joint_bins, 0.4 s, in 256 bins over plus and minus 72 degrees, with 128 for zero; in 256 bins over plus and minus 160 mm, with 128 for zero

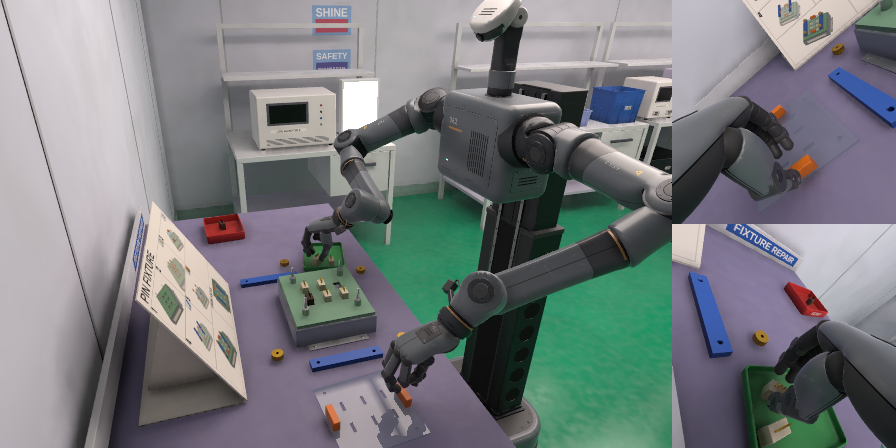R joints 52 42 -83 113 25 -111 135, 508 -125 892, 9 -12 -99, 60 -78 15, 22, tips 17 28 124, 25 66 124, 6 66 125, -13 40 66. L joints -8 88 -27 114 28 -24 59, 515 410 902, 13 -1 -99, -99 6 -13, 24, tips 17 -27 124, 25 -67 124, 6 -67 124, -13 -41 66. Torso joints 709. Camera 862 953 1521, -32 -84 -43, -93 36 0

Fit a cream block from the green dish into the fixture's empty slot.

127 127 127 126 127 130 128 36 128 132 128 128 125 128 128 123 128 128 128 128 128 128 128 128 128 128 128 63 128 128 128 128 128 128 128 128 128 128 128 128 128
